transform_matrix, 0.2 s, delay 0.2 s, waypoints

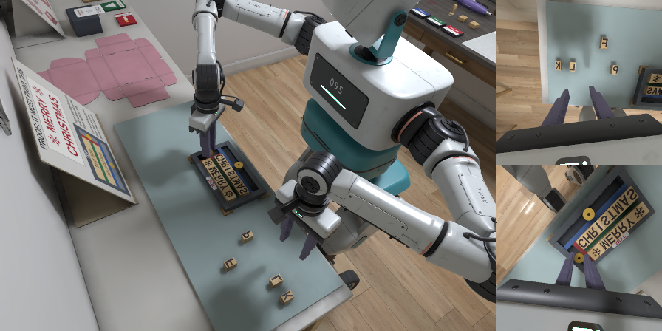R 413 -172 852, 0 0 -100, 78 63 0, 23. L 375 233 911, 0 0 -100, 27 -96 0, 51. Base. Camera 693 503 1626, -35 -56 -75, -88 47 7
right matrix: -0.630 0.776 0.001 0.413 0.776 0.630 0.003 -0.172 0.001 0.003 -1.000 0.852; gripper: 0.023
left matrix: 0.964 0.266 -0.005 0.375 0.266 -0.964 -0.002 0.233 -0.005 0.001 -1.000 0.911; gripper: 0.051
base: 0.000 0.000 0.000

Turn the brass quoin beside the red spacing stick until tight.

right matrix: -0.997 0.077 0.000 0.414 0.077 0.997 0.004 -0.173 0.000 0.004 -1.000 0.853; gripper: 0.028
left matrix: 0.966 0.257 -0.003 0.375 0.257 -0.966 -0.003 0.233 -0.003 0.003 -1.000 0.911
